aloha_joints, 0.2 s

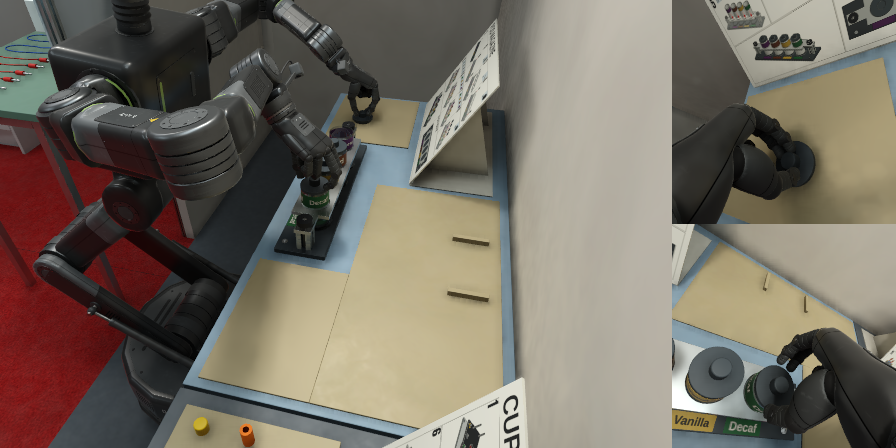R joints 110 27 -94 130 -113 100 -64, 397 -61 119, 0 2 -100, 97 -26 -1, 50, tips 15 14 124, 24 80 125, 6 79 125, -10 41 61, -22 40 55. L joints 114 90 -118 131 46 -73 80, 398 409 30, 0 0 -100, -86 -51 0, 17, tips 15 -29 125, 24 -61 125, 6 -62 126, -10 -41 66, -22 -39 60. Torso joints 223. Base. Camera 630 -805 660, -19 74 -65, 97 25 0
[1.981, 1.566, -2.060, 2.281, 0.805, -1.267, 1.404, 0.18, 0.015, -0.029, 0.125, 0.024, -0.061, 0.125, 0.006, -0.062, 0.126, -0.010, -0.041, 0.066, -0.022, -0.039, 0.060, 1.914, 0.470, -1.641, 2.265, -1.966, 1.739, -1.115, 0.52, 0.015, 0.014, 0.124, 0.024, 0.080, 0.125, 0.006, 0.079, 0.125, -0.010, 0.041, 0.061, -0.022, 0.040, 0.055, 0.223, 0.000, 0.000, 0.000]

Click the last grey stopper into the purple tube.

[1.988, 1.570, -2.051, 2.286, 0.816, -1.277, 1.395, 0.01, 0.016, -0.037, 0.122, 0.023, -0.059, 0.124, 0.006, -0.056, 0.124, -0.010, -0.041, 0.064, -0.021, -0.039, 0.058, 1.946, 0.513, -1.608, 2.285, -1.926, 1.734, -1.168, 0.82, 0.015, -0.001, 0.124, 0.024, 0.095, 0.125, 0.006, 0.094, 0.125, -0.010, 0.041, 0.063, -0.021, 0.039, 0.057, 0.223, 0.000, 0.000, 0.000]
